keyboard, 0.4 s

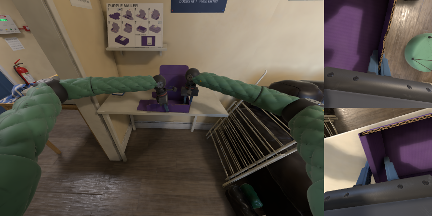R 186 464 649, -1 100 0, -100 -1 6, 29. L 36 476 589, 27 96 -1, -5 0 -100, 3. Base. Camera 501, 0 62 79, 100 0 0

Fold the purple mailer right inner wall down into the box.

R> d1 x29 L> x3
